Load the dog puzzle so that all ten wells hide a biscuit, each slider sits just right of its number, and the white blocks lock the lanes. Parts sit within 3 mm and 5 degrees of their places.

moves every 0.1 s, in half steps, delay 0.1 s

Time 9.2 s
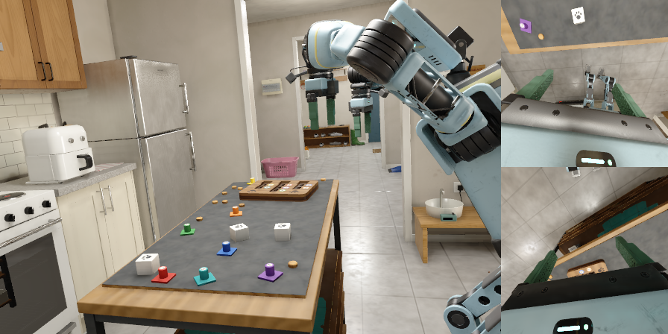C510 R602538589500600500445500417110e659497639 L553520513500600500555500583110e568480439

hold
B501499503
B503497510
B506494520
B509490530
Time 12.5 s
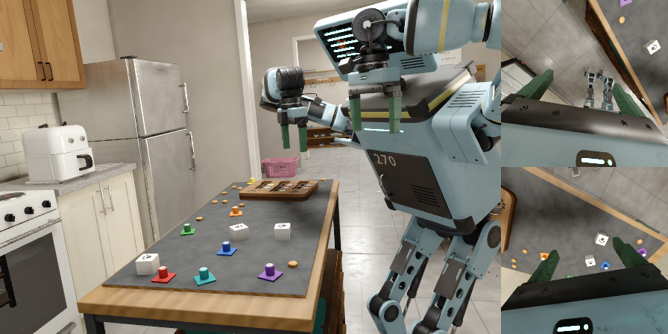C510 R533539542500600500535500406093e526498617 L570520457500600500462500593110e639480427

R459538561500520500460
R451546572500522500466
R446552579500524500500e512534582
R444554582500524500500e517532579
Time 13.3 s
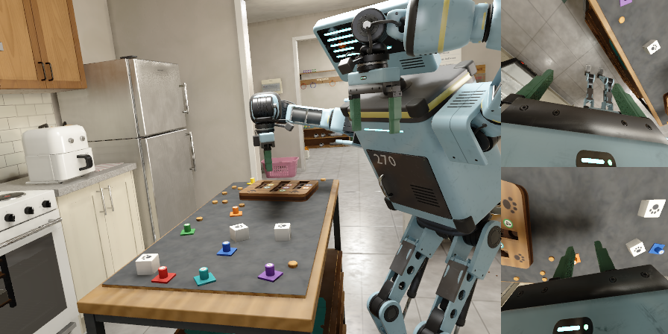C510 R512560574500600499502499400038e530512646 L570520457500600500462500593110e640480427

R444554582500524500500e527528552
R444554582500524500500e527524544
R444552582501524501500e527522541
R445554581501524501500
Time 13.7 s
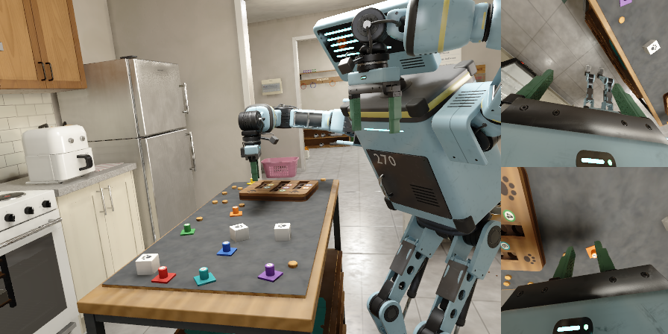C510 R500571592500600500485500401038e536519658 L570520457500600500462500593110e640480427

R446554579500524500500
R449554574500522500500
R456550564501522501500
R469542545501520501500
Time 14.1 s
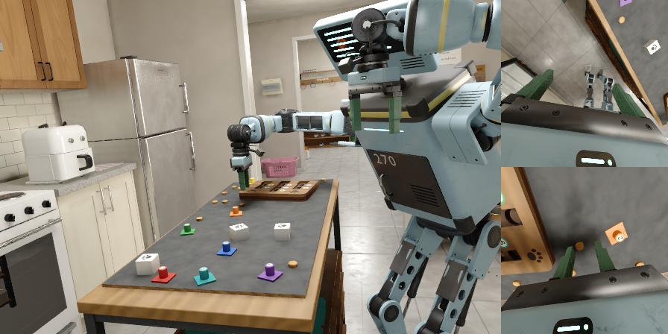C510 R488583608500600500468500405038e540524664 L570520457500600500462500593110e640480427

R480532528500514500500
R490518513500508500500
hold
hold
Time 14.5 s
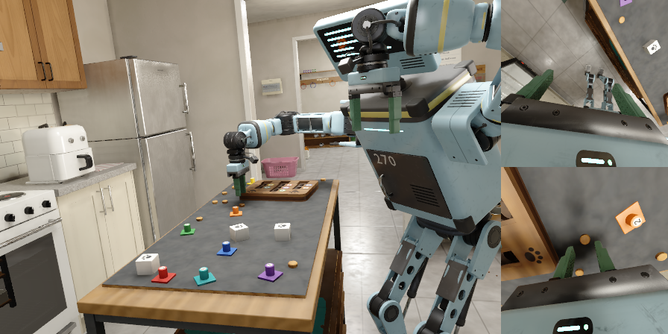C510 R485589614500600500459500409038e541527665 L570520457500600500462500593110e640480427

hold
hold
R500514500
R497532500
R497546500
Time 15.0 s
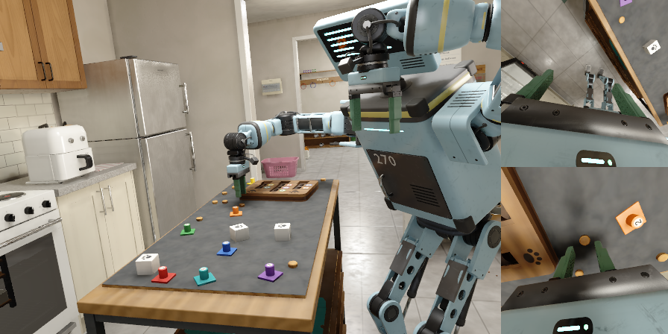C510 R485591614500600500459500409038e541527665 L570520457500600500462500593110e640480427

R499550501
R500538500
R500520500
Re499494499
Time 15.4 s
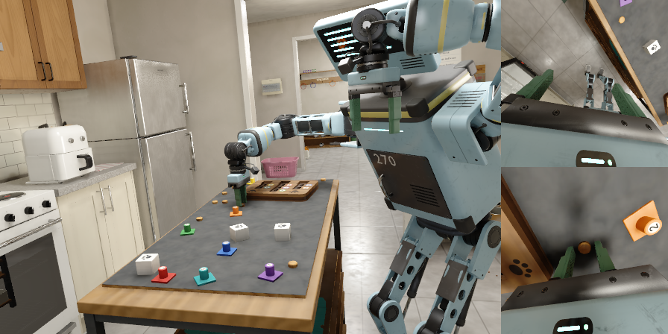C510 R484600614500600500459500409038e540530664 L570520457500600500462500593110e639480427

R500502500
hold
R500500500500500500483
R500500500
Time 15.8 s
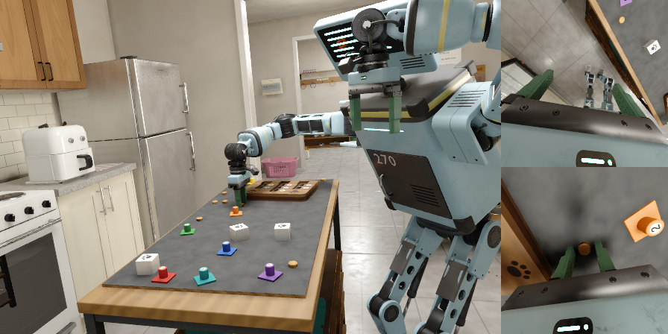C510 R484600614500600500459500409038e540529664 L570520457500600500462500593110e640480427

hold
hold
R500496500
R500480500
R500460500
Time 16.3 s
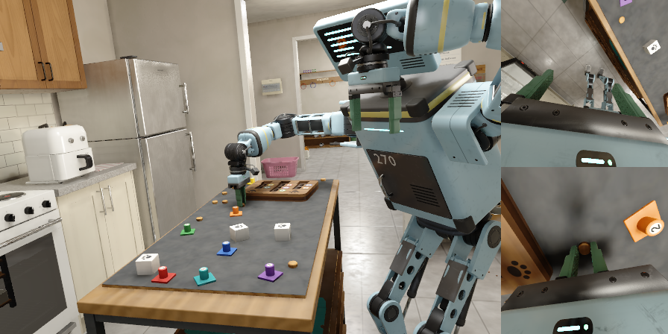C510 R484600614500600500459500409023e540529664 L570520457500600500462500593110e639480427

R500452500
R503452503
R517462514
R534472528
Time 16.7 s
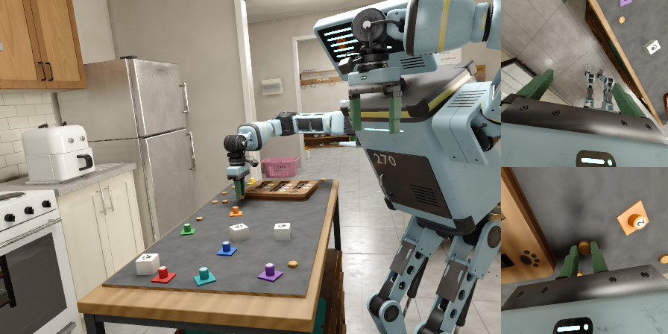C510 R484592614500600500459500409023e541527665 L570520457500600500462500593110e640480427

R557482545
R572490558
R578494563
R577498562
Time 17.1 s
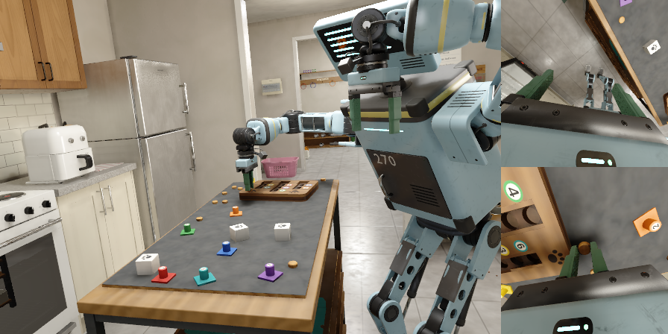C510 R496586623500600500459500409023e551527675 L570520457500600500462500593110e639480427

R578502561
R578502561
R572504558e588516537
R562508551e581520527 Le497506500
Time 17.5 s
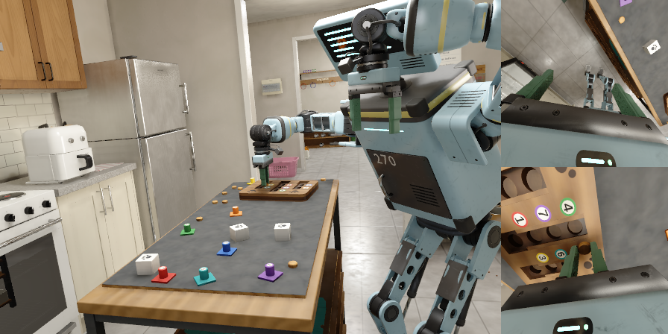C510 R512586636500600500459500409023e570530686 L570520457500600500462500593110e640480427

R545512537e559514517
R528514523e537506511
R514512511
hold
